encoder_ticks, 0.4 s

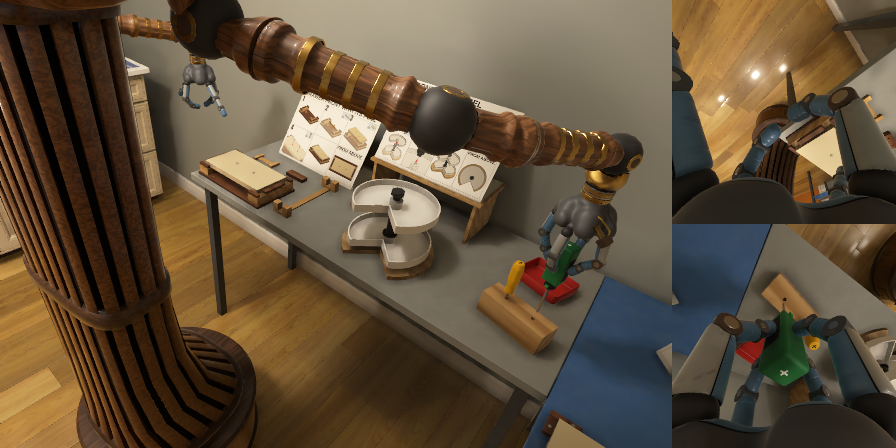R joints 84 80 -95 49 86 -79 -104, 481 -943 260, 1 0 -100, 36 93 0, 35, tips 0 -28 178, 27 1 179, -1 27 178, -27 0 178. L joints 68 71 -99 88 71 -81 -163, 669 490 188, 0 0 -100, 99 -11 0, 20, tips 0 20 163, 146 0 157, 0 -19 163, -146 0 157. Torso joints 543. Base. Camera -483 -883 866, 71 41 -58, 56 -83 9
3009,2959,971,2603,3025,1145,864,35,0,-28,178,27,1,179,-1,27,178,-27,0,178,2821,2859,921,3052,2860,1130,194,20,0,20,163,146,0,157,0,-19,163,-146,0,157,543,0,0,2048

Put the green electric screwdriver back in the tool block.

3013,2946,970,2607,3015,1155,864,20,0,-6,166,-4,0,160,0,-3,161,3,1,161,2822,2859,921,3052,2860,1131,194,20,0,20,163,146,0,158,0,-20,163,-145,0,157,543,0,0,2048
